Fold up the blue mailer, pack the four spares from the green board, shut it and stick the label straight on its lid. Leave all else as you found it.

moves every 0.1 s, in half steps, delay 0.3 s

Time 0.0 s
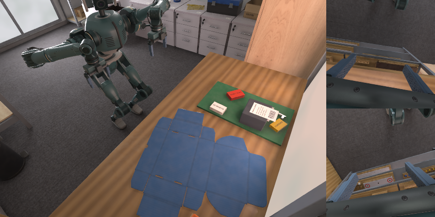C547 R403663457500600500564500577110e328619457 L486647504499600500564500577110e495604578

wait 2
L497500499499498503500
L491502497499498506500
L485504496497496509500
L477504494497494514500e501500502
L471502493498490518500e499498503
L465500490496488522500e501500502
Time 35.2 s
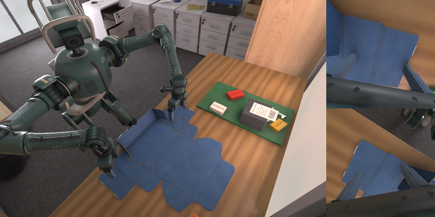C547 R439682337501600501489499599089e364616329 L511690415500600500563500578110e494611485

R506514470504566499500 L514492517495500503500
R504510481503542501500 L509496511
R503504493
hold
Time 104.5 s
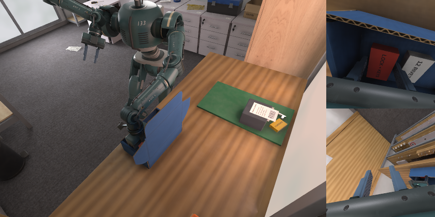C547 R398628456473570434584550519040e349567525 L471690360519597485561500579060e506620426

L500416500500500500497e514448496
L501398502
L506408508
L521430532501502502500
L540456557501502502497
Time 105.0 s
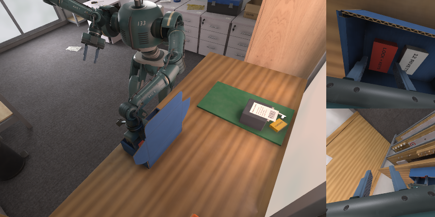C547 R398628456473570434584550519040e349567525 L471681360519597485561501579057e508615426

L558478577501502502500e614474516
L563490588501504502500e619480527
L565496594501504502500
L566496596501504502497
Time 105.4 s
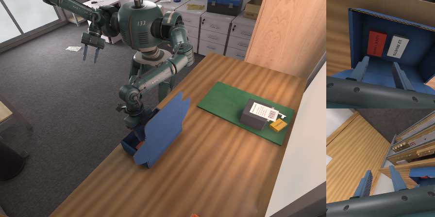C547 R398628456473570434584550519040e349567525 L476665366518597484562501578054e520606426

L569496596
L567496594502502503497
L565494594502504503500e590504560
L565496594501504502497
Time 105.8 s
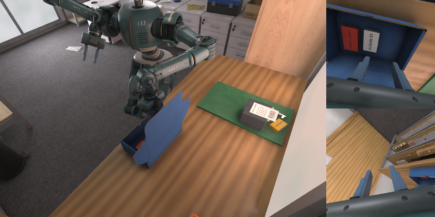C547 R398628456473570434584550519040e349567525 L487663383516597484564502577051e545604434

L568496592501504502500
L574496586501502502497
L579498572501502502500
L588500557503502501497
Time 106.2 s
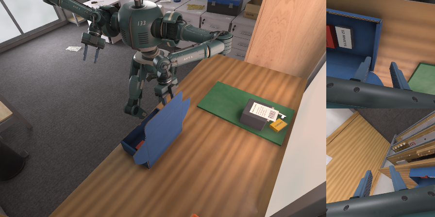C547 R398628456473570434584550519040e349567525 L501662403514598483566504575045e564605446

L601502536503502501500
L610502518500502500497
L618504504500502500500e533544603
L625506494e523542595
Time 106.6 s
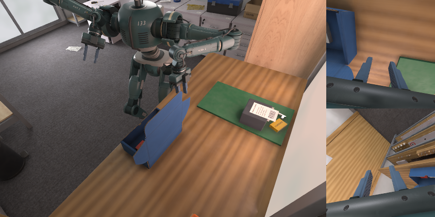C547 R398628456473570434584550519040e349567525 L517661420512598483568505573039e580612466

L626508488500502500500
L626508488500502500497
L629506489
L628504487499502498497e501512538
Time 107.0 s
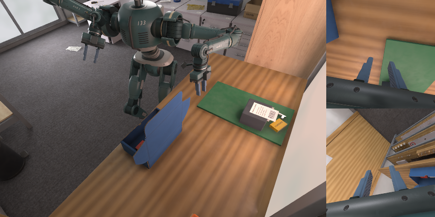C547 R398628456473570434584550519040e349567524 L545662424510598483569505572036e588621488

L628504487e499514524
L625506486500502500500
L625506486500502500500
L625506486500502500497
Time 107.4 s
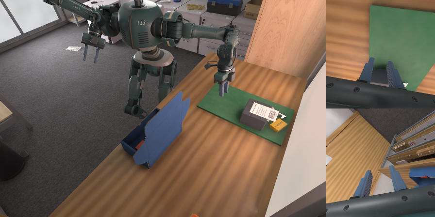C547 R398628456473570434584550519040e349567524 L572663421509598483570506571030e589624501

L627504485e500494478
L627504485499502498500e500492467
L624506485499502498500e498490453
L617512485500502500500
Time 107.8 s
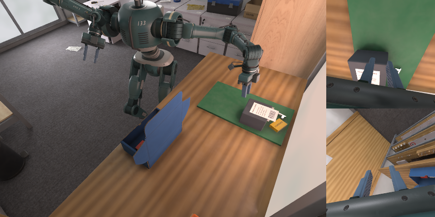C547 R398628456473570434584550519040e349567525 L599664419507598483571507570027e589624502

L586532481
L553548482
L524536486
L507512493
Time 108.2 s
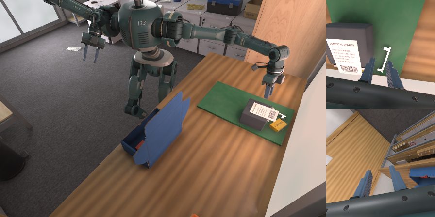C547 R398628456473570434584550519040e349567525 L623666417506598483572507569027e589622493

hold
hold
L503524501499504498500
L504546499500506500500
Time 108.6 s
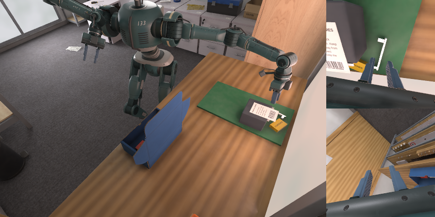C547 R398628456473570434584550519040e349567525 L633673415506598483572507569027e588620487

L505556497500506500500
L502552492
L501542494
L502528496
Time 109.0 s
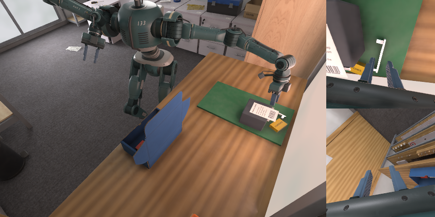C547 R398628456473570434584550519040e349567525 L634678415506598483574507567027e588621487

L502514496
hold
hold
L498500501500500500495
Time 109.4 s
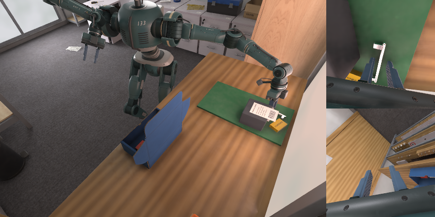C547 R398628456473570434584550519040e349567525 L634687414506598482575507566027e587621484

hold
hold
L500500500500500500495
hold
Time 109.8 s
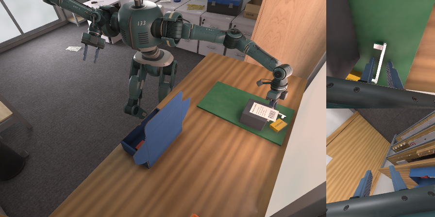C547 R398628456473570434584550519040e349567525 L634687413506598482575507566026e587621483

L500500500500500500495
hold
L500500500500500500496
hold
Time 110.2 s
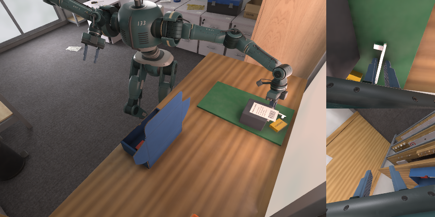C547 R398628456473570434584550519040e349567525 L634688414507598482575507566017e587621483

L500500500500500500497
hold
hold
L500500500500500500505
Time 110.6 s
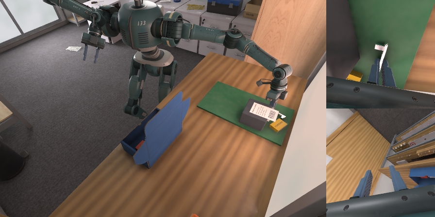C547 R398628456473570434584550519040e349567525 L634688414507598482575507566006e587621483

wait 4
L503462501
L503424501
L498408501
L496412501
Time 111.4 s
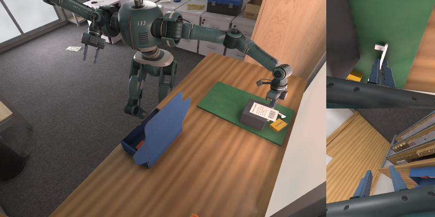C547 R398628456473570434584550519040e349567525 L634688414507598482575507566005e587621483

L488420501502502499500e501498502
L472432502502508499500e502502511
L445452503502514499500e505510526
L421476507503522501500
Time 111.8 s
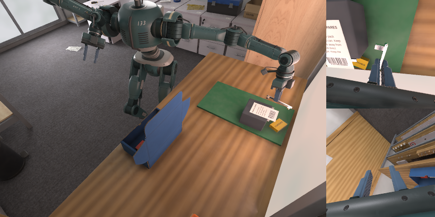C547 R398628456473570434584550519040e349567525 L634668414506598482575507566005e588619485

L402490508503526501500
L390498508503530501500
L385502507504532502500
L385504507504532502500e501512519
